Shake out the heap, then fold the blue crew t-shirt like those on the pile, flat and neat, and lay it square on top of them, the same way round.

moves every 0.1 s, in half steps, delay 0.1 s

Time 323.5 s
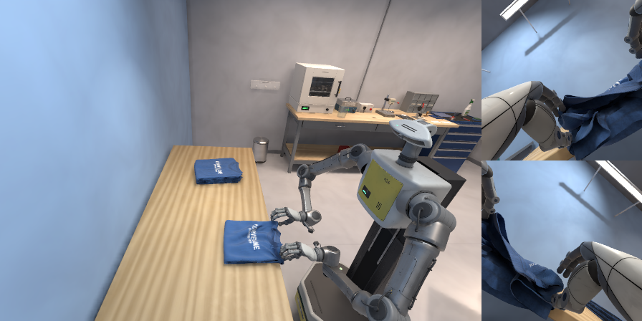C529 R567729480415553495447415496040t514523634i525579635m506579635r489579631e629697566 L571729425415553494553585504038t515473634i524418635m507420635r489422632e643698347

R513500502 L513500502t500495499
R520502500 L521502502t498510501i501500500m500499500r500497500
R527502501 L527502501
R529502500e507504503 L529502500i500499500e506504499
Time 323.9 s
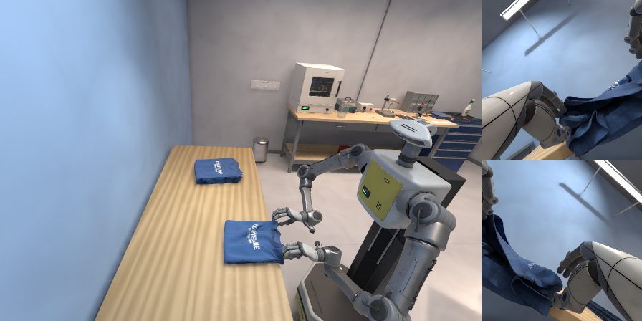C529 R570730480415553495447415496040t514523634i525579635m506579635r489579631e631698567 L574730425415553494553585503034t515472634i525422635m506422635r489422632e645699347

R527504503e505504503 L527504501
R525504503e509504502 L525504501
R527504501e511506502 L525504503
R527502501 L527502503
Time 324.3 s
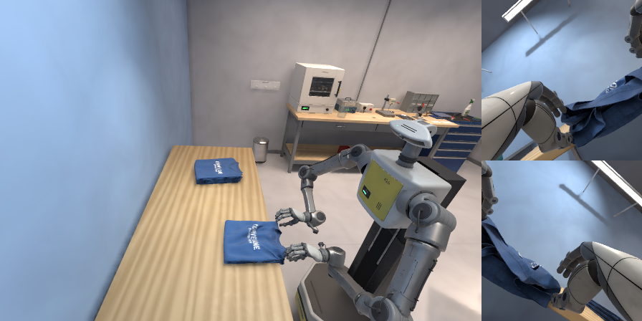C529 R575730481415553495447415496040t514523634i525579635m506579635r489579631e633699567 L579731425415553494553585504040t514477634i525421635m506421635r489420632e647700347

R527504501 L529504500
R527504503 L527504501
R527506501 L525506503
R525508501 L525508503
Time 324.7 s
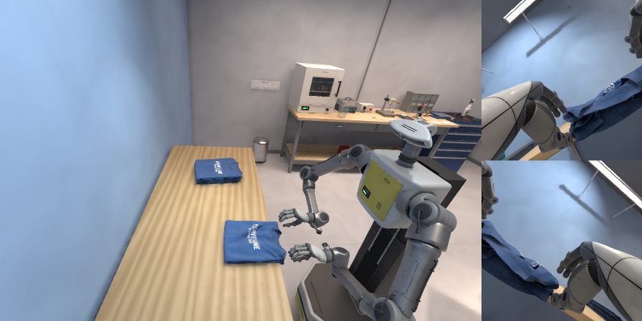C529 R581731481415553495447415496040t514523634i525579635m506579635r489579631e636701568 L584732425415553494553585504040t514477634i525421635m506421635r489420632e650702347

R524510499 L525510503
R526508499 L525508503
R526508499 L525508503
R525510501e506504499 L525510503e505504503
